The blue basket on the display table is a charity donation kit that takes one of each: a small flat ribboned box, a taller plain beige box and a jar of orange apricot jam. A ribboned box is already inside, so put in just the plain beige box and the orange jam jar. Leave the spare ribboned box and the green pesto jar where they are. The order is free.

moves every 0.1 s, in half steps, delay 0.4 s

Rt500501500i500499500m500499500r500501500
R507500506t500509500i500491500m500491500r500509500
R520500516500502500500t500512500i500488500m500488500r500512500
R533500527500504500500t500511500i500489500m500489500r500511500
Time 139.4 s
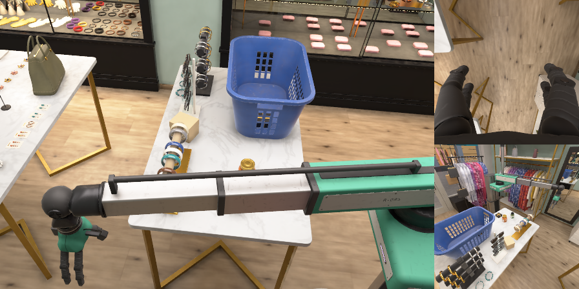C544 R415726370500600500490500401126t518426647i518574647m482574647r482426647e440664372

R543500536500506500500t500508499i500491499m500491499r500509499
R553500543500508500500t500506500i500496500m500496500r500504500
R559500549500510500500t500502500i500501500m500501500r500499500
R568500554500512500500t500505502i500484501m500484501r500516501
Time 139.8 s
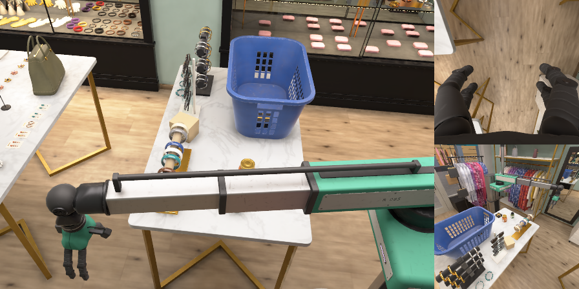C544 R418726372500600500489500401111t518436647i518563647m482563647r482437647e442664373

R574500558500512500500t500499500i500498500m500498500r500502500
R578500563500512500500t500507501i500488501m500488501r500512501
R581500564500510500500t500499499i500506499m500506499r500494499
R583500565502510499500r500495499
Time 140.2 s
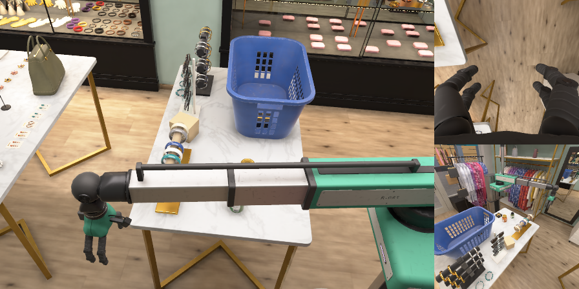C544 R430726382500600500482500402100t518443647i518559647m482559647r482441647e453664382

R585500564502512499500
R583500565500512500500
R582500568499510498500
R580500568499510498500
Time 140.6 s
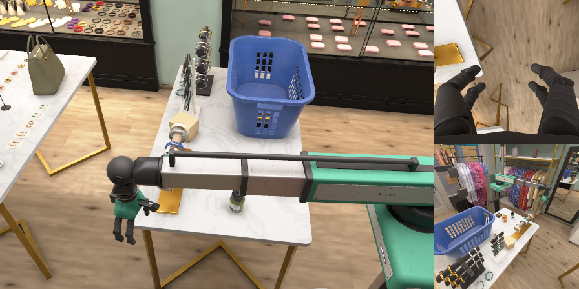C544 R447726396499600500474499403090t518446647i518551648m482551648r482449648e470664394

R579500571502512499500
R576500574502512499500
R573500576500512500500
R570500579500510500500
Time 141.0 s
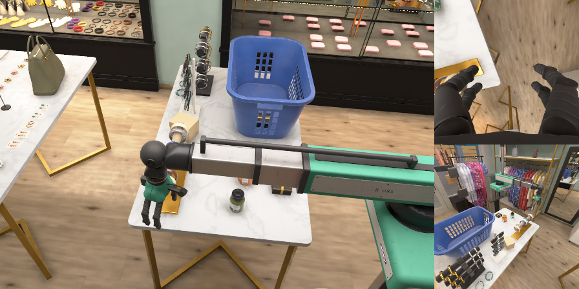C544 R468726413500600499465499406096t518444647i518556647m482556647r482444647e493664410

R571500581502510499500
R569500582502512499500
R568500580502512499500
R568500580499510498500
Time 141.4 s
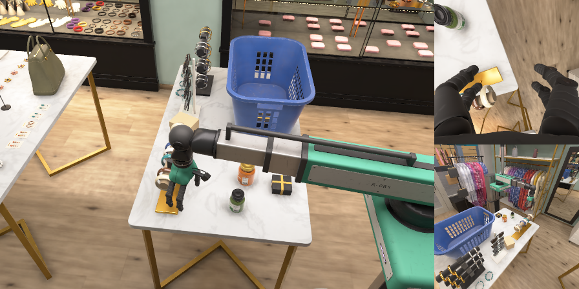C544 R483726428499600499457499410096t518444647i518556647m482556647r482444647e505664421

R569500582499510498500
R569500582502512499500
R570500579502512499500
R569500577502510499500
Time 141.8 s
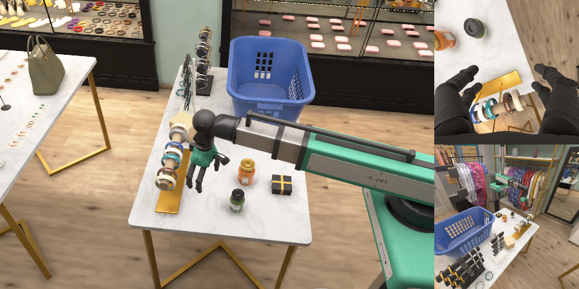C544 R500726448500600499449499414096t518444647i518556647m482556647r482444647e523664439

R568500576502510499500
R566500570502512499500
R564500565502512499500
R558500561500510500500
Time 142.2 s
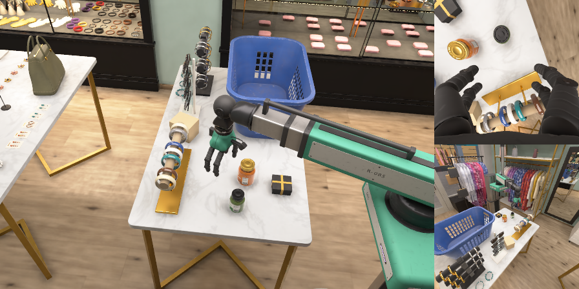C544 R513726464500600499442499418096t518444647i518556647m482556647r482444647e534664450

R550500553500508500500
R541500541501508497500
R533500532
R522500521
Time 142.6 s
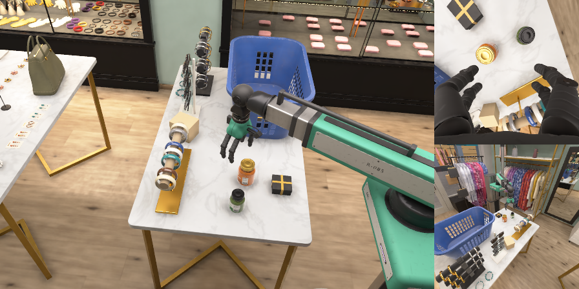C544 R529726481499600499435499424096t518444647i518556647m482556647r482444647e549664466

hold
hold
hold
R500500500
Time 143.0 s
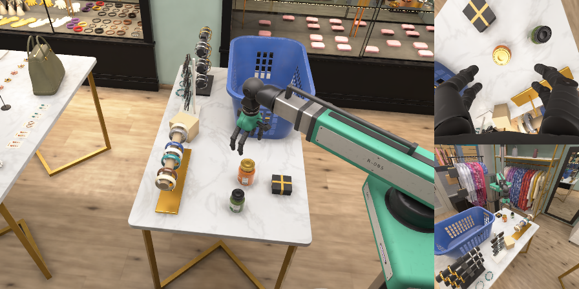C544 R536726488500600500432500426096t518444647i518556647m482556647r482444647e554664471

R500504500
R500516500e502516499
R500532500e502532499
R500546500e502540499
R500556500e502544499
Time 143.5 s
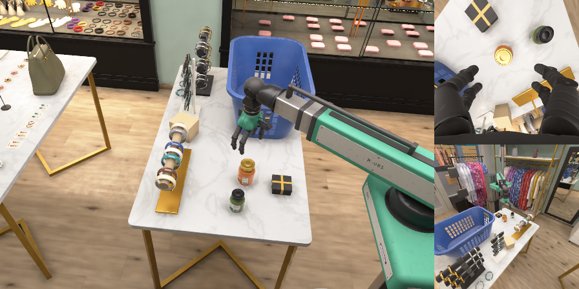C544 R537726488500600500432500426096t518444647i518556647m482556647r482444647e555665472

R500558500e502544499
R500556500e502542499
R500554500e502542499
R500556500e502542499
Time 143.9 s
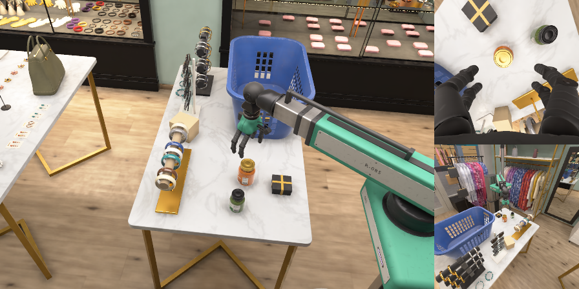C544 R537732488500600500432500426096t518444647i518556647m482556647r482444647e555671472

R500556500e502542499
R500550500e502542499
R500538500e502538499
R500520500e502520499
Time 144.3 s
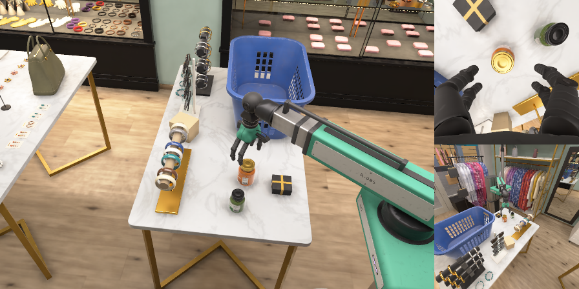C544 R537742488500600500432500426096t518444647i518556647m482556647r482444647e555681472

hold
hold
hold
hold
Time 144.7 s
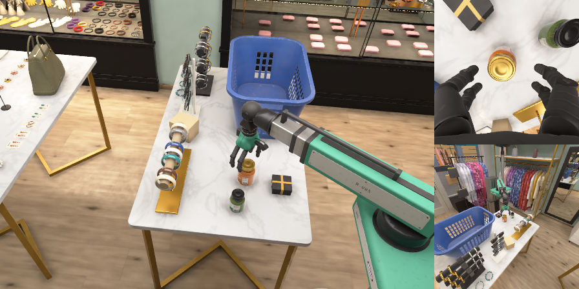C544 R537752488500600500432500426096t518444647i518556647m482556647r482444647e555691472

R505500502
R510500504
R512500504
R512500504
